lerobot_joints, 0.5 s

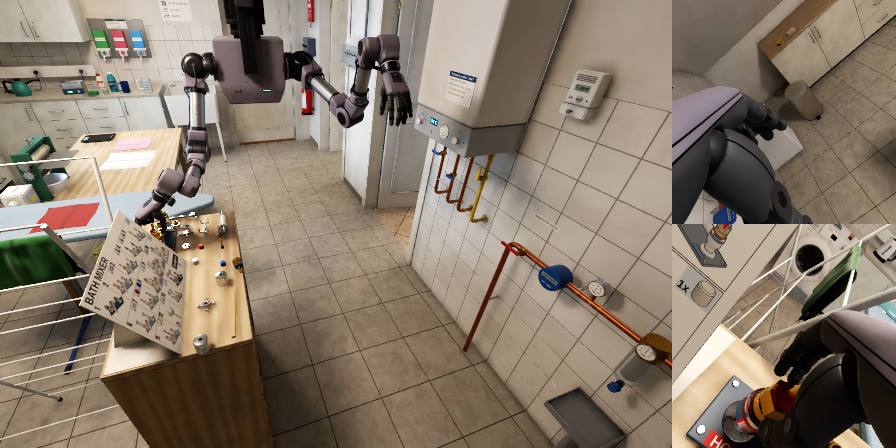R joints 15 8 78 -29 -85 79, 496 -431 109, 0 0 -100, 19 -98 0, 43, tips 15 18 124, 23 75 125, 5 76 125, -11 40 66, -27 38 59. L joints 57 26 95 27 -115 3, 593 425 530, 0 0 -100, -100 0 0, 96, tips 15 12 123, 26 -105 124, 5 -106 125, -16 -106 122, -40 -102 103. Torso joints 765. Base. Camera 1602 -21 831, -80 22 -57, 25 97 3
{"right_j1.pos": 14.5, "right_j2.pos": 7.5, "right_j3.pos": 77.7, "right_j4.pos": -28.9, "right_j5.pos": -84.6, "right_j6.pos": 78.5, "right_grip.pos": 45, "right_thumb_x.pos": 14.8, "right_thumb_y.pos": 17.6, "right_thumb_z.pos": 123.9, "right_index_x.pos": 23.1, "right_index_y.pos": 75.3, "right_index_z.pos": 124.9, "right_middle_x.pos": 5.0, "right_middle_y.pos": 75.9, "right_middle_z.pos": 125.3, "right_ring_x.pos": -11.3, "right_ring_y.pos": 40.2, "right_ring_z.pos": 66.0, "right_little_x.pos": -27.1, "right_little_y.pos": 37.7, "right_little_z.pos": 59.2, "left_j1.pos": 57.0, "left_j2.pos": 26.4, "left_j3.pos": 95.1, "left_j4.pos": 27.4, "left_j5.pos": -114.6, "left_j6.pos": 2.5, "left_grip.pos": 100, "left_thumb_x.pos": 15.0, "left_thumb_y.pos": 12.0, "left_thumb_z.pos": 123.1, "left_index_x.pos": 25.9, "left_index_y.pos": -105.4, "left_index_z.pos": 124.4, "left_middle_x.pos": 5.0, "left_middle_y.pos": -106.2, "left_middle_z.pos": 125.3, "left_ring_x.pos": -16.1, "left_ring_y.pos": -106.3, "left_ring_z.pos": 121.7, "left_little_x.pos": -39.7, "left_little_y.pos": -102.0, "left_little_z.pos": 103.2, "t1.pos": 764.6, "forward.pos": 0.0, "left.pos": 0.0, "turn_left.pos": 0.0}

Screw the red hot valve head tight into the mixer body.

{"right_j1.pos": 2.3, "right_j2.pos": 19.1, "right_j3.pos": 93.6, "right_j4.pos": 2.2, "right_j5.pos": -62.7, "right_j6.pos": 29.1, "right_grip.pos": 45, "right_thumb_x.pos": 14.5, "right_thumb_y.pos": 17.0, "right_thumb_z.pos": 123.9, "right_index_x.pos": 23.2, "right_index_y.pos": 74.6, "right_index_z.pos": 124.8, "right_middle_x.pos": 5.0, "right_middle_y.pos": 76.1, "right_middle_z.pos": 125.3, "right_ring_x.pos": -11.4, "right_ring_y.pos": 40.2, "right_ring_z.pos": 66.1, "right_little_x.pos": -27.4, "right_little_y.pos": 37.9, "right_little_z.pos": 59.0, "left_j1.pos": 57.0, "left_j2.pos": 26.4, "left_j3.pos": 95.1, "left_j4.pos": 27.4, "left_j5.pos": -114.5, "left_j6.pos": 2.5, "left_grip.pos": 100, "left_thumb_x.pos": 15.0, "left_thumb_y.pos": 11.9, "left_thumb_z.pos": 123.1, "left_index_x.pos": 25.9, "left_index_y.pos": -105.4, "left_index_z.pos": 124.4, "left_middle_x.pos": 5.0, "left_middle_y.pos": -106.2, "left_middle_z.pos": 125.3, "left_ring_x.pos": -16.1, "left_ring_y.pos": -106.3, "left_ring_z.pos": 121.7, "left_little_x.pos": -39.7, "left_little_y.pos": -102.0, "left_little_z.pos": 103.2, "t1.pos": 764.6, "forward.pos": 0.1, "left.pos": 0.0, "turn_left.pos": 0.0}
